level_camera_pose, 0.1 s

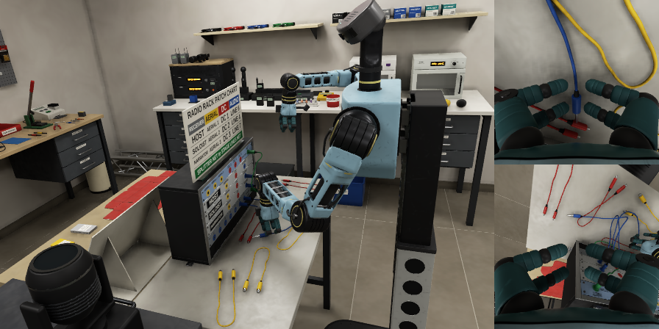R 130 505 1544, -10 99 -1, 6 0 -100, 21, tips 19 -18 109, 19 19 109, -19 18 109, -19 -18 109. L 22 798 1213, 0 100 0, 22 -1 -98, 20, tips 19 18 109, 19 -18 109, -19 -18 109, -19 18 109. Base. Camera 1607, -3 38 92, 100 8 0
R533626636490599499506500400021t500500500i500500500m500500500r500500500 L506700553500600500522499402020t500500500i500500500m500500500r500500500 B500500500

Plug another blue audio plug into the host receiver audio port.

R532626636490599499506500400021 L506703553500600500523500403020t500501500i500499500m500499500r500501500
